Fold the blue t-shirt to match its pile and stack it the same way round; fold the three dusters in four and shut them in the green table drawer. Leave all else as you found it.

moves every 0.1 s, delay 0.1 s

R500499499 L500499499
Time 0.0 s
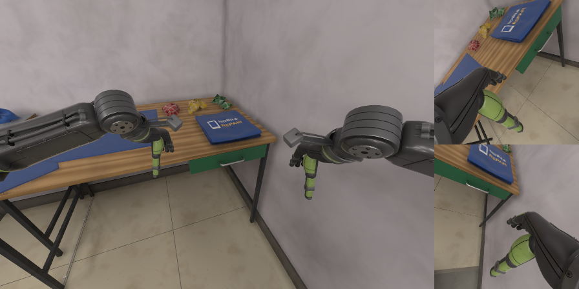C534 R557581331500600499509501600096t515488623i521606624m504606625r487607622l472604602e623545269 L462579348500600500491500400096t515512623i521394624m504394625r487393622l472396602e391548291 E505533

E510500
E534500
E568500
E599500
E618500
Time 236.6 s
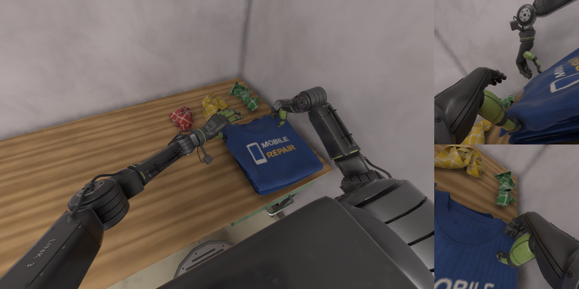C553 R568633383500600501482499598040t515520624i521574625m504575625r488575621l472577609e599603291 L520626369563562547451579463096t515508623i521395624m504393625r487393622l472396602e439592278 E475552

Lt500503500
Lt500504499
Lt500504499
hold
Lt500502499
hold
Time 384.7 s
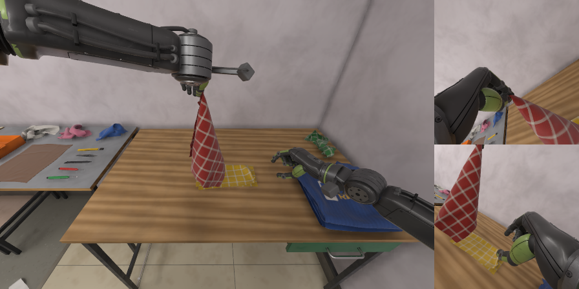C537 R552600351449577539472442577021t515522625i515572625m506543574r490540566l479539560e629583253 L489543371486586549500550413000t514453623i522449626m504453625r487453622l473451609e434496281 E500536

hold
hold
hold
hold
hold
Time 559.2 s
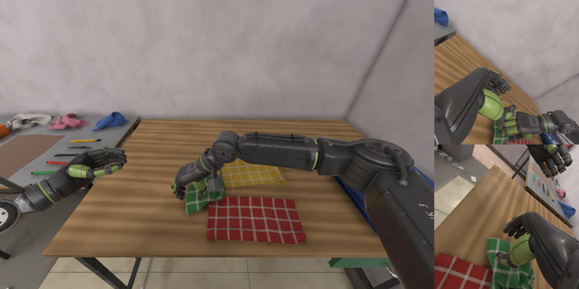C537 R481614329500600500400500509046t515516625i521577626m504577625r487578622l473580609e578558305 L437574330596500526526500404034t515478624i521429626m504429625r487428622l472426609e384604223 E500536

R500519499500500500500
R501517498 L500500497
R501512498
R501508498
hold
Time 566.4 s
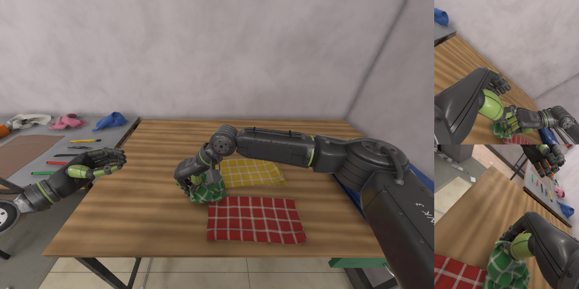C537 R479609333500600499400500509000t514537624i521551626m505550625r488548622l473549609e576556305 L436574330596500526526500404034t515478624i521429626m504429625r487428622l472426609e384604222 E500536

R501489503
R501494501
hold
hold
hold
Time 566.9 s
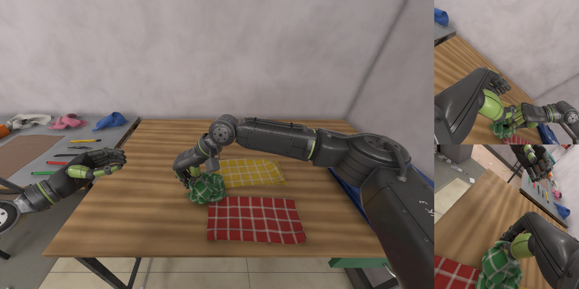C537 R479604334500600499400500509000t514537624i521551626m505550625r488548622l473549609e575554306 L436575330596500526526500404034t515478624i521429626m504429625r487428622l472426609e384604222 E500536

hold
hold
R501501498
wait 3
R502494500501502502500
R503487503501504503500
R504478506501506505500
R505472507502508506500
R505468507502509506500
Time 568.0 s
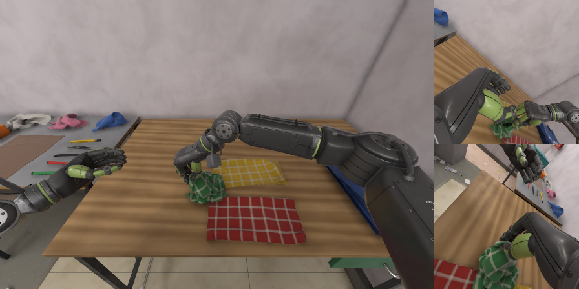C537 R480599336496600500401496514000t514537624i521551626m505550625r488548622l473549609e578553305 L436575330596500526526500404034t515478624i521429626m504429625r487428622l472426609e384604222 E500536

R504467506502508507500e505491498
R504466506502508507500e504490498
R504466505501508507500e505490497
R504466503502508507500
R504465503503509507500
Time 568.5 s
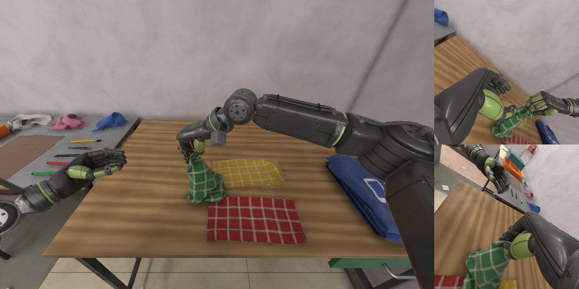C537 R481582341484599505406483529000t514537624i521550626m505550625r488548622l473549609e583546302 L436575330596500526526500404034t515478624i521429626m504429625r487428622l472426609e384605222 E500536

R504463502504509508500
R504462501505509509500
R504461500505509509500e505488495
R503461499505509509500e505487494
R503460499505509509500e503488495
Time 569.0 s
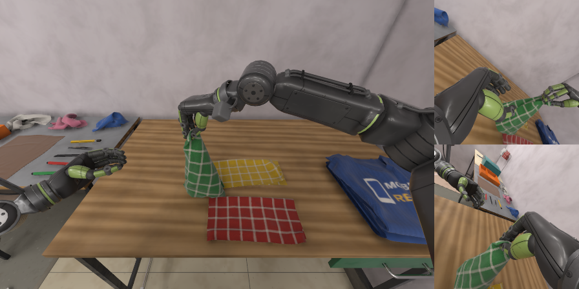C537 R482561343471594516415467542000t513538624i521550626m505550625r488548622l473549609e588538299 L436575330596500526526500404034t515478624i521429626m504429625r487428622l472426609e384604222 E500536

R503460499505509509500e503489495
R504459500506509510500e502489495
R503459500506509510500
R502459500506509509500
R502460501506509508500
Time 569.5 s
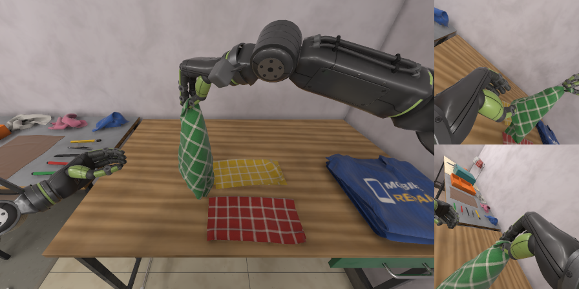C537 R483538345459586531431449551000t513538624i521550626m505550625r488547622l473549609e592529294 L436575330596500526526500404034t515478624i521429626m504429625r487428622l472426609e384604222 E500536

R501461502506509507500
R499460503507510507500e489487499
R498460505508510507500e487486499
R497460506508510507500
R496461508508510506500
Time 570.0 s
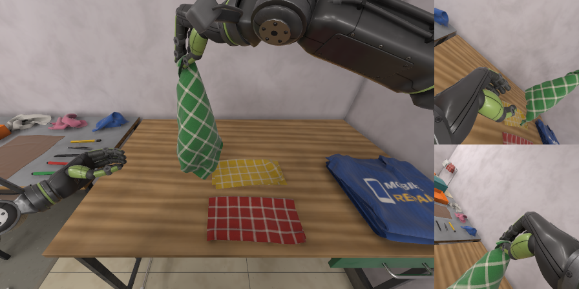C537 R482516348455575548448434554000t513538624i521550626m505550625r488547622l473549609e589520291 L436575330596500526526500404034t515478624i521429626m504429625r487428622l472426609e384604223 E500536

R496461509508510506500
R495460509508510507500
R495461509508509507500e476489502
R495468508507508505500
R497477506505506504500
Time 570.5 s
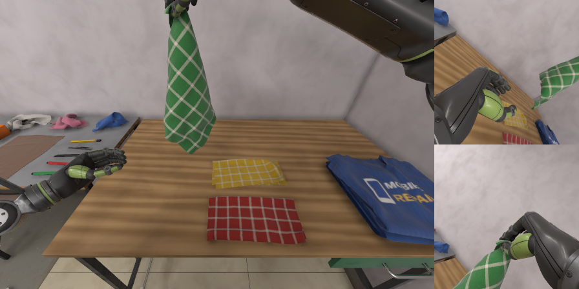C537 R479494355457562566466422552000t513538624i521550626m505550625r488547622l473549609e579513290 L436575330596500526526500404034t515478624i521429626m504429625r487428622l472426609e384604222 E500536

R499489502
hold
L501500498
hold
hold
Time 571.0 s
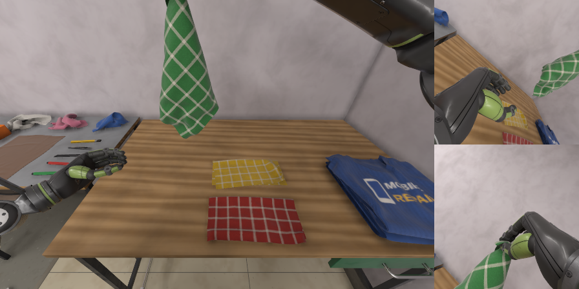C537 R478488357459558571471418550000t513538624i521550626m505550625r488547622l473549609e575510290 L436575330596500526526500404034t515478624i521429626m504429625r487428622l472426609e384605222 E500536

hold
hold
hold
hold
hold
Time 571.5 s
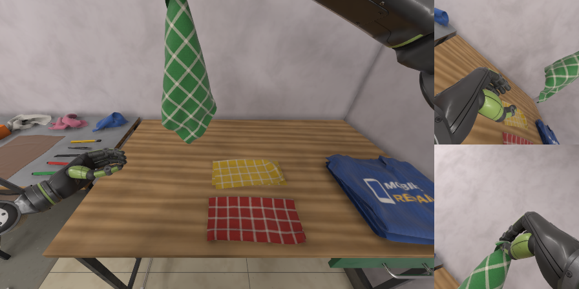C537 R478488357459558571471418550000t513538624i521550626m505550625r488547622l473549609e575510290 L436575330596500526526500404034t515478624i521429626m504429625r487428622l472426609e384605222 E500536

hold
hold
hold
hold
hold
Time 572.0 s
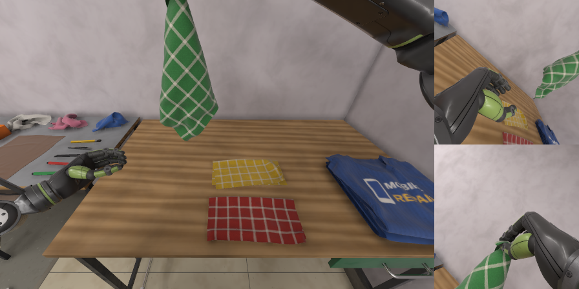C537 R478488357459558571471418550000t513538624i521550626m505550625r488547622l473549609e575510290 L436575330596500526526500404034t515478624i521429626m504429625r487428622l472426609e384605222 E500536

hold
hold
hold
hold
hold
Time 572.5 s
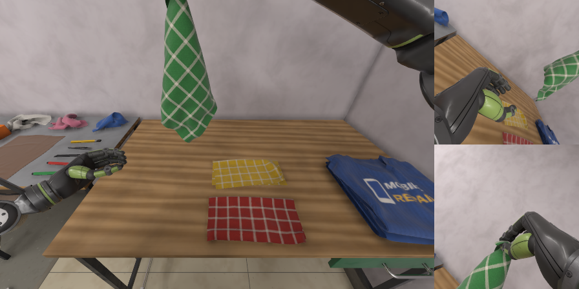C537 R478488357459558571471418550000t513538624i521550626m505550625r488547622l473549609e575510290 L436575330596500526526500404034t515478624i521429626m504429625r487428622l472426609e384605222 E500536

hold
hold
hold
hold
hold
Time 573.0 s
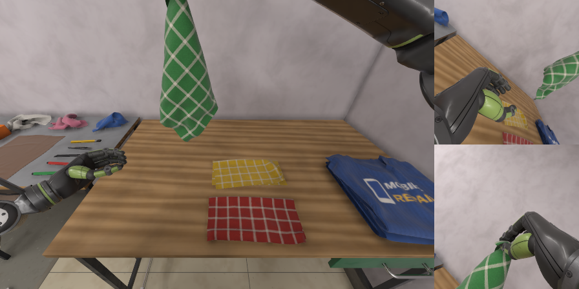C537 R478488357459558571471418550000t513538624i521550626m505550625r488547622l473549609e575510290 L436575330596500526526500404034t515478624i521429626m504429625r487428622l472426609e384605222 E500536

hold
hold
hold
hold
hold
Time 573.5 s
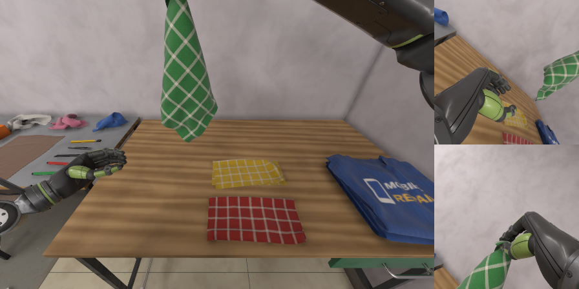C537 R478488357459558571471418550000t513538624i521550626m505550625r488547622l473549609e575510290 L436575330596500526526500404034t515478624i521429626m504429625r487428622l472426609e384605222 E500536

hold
hold
hold
hold
hold
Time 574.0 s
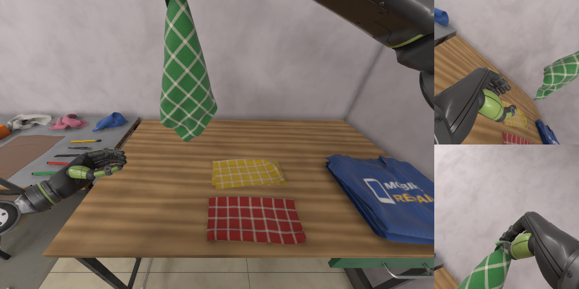C537 R478488357459558571471418550000t513538624i521550626m505550625r488547622l473549609e575510290 L436575330596500526526500404034t515478624i521429626m504429625r487428622l472426609e384605222 E500536

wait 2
L508502503501501497500
L516504510502503493500
L524506517502504489500
L530507521502505487500
L533507521502505486500
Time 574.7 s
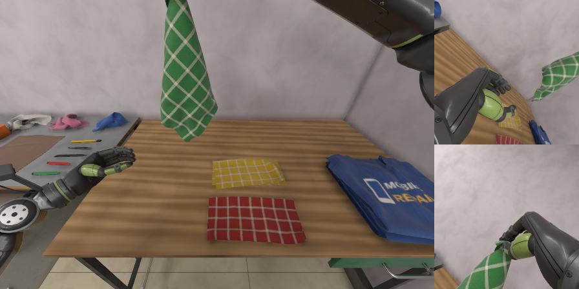C537 R478488357459558571471418550000t513538624i521550626m505550625r488547622l473549609e575510290 L442576335597490523523499403034t515478624i521429626m504429625r487428622l472426609e388610229 E500536

L532505520502505486500
L531504517502505485500
L530504515502505485500
R501500498 L528504511502505486500
L526503508502505486500
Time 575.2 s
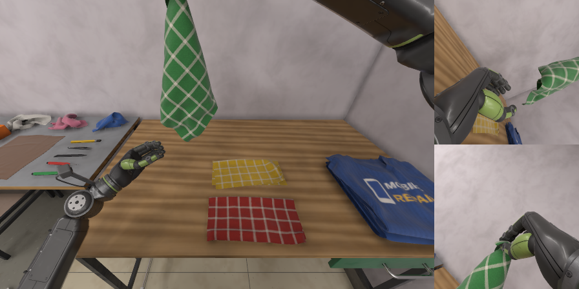C537 R478488357459558571471418550000t513538624i521550626m505550625r488547622l473549609e575510290 L459578345592464512512499401034t515478624i521429626m504429625r487428622l472426609e408625243 E500536

L524502505502504488500
L523500502502503491500
L521498499501503495500
L520495499500502497500
L518491499500501498500
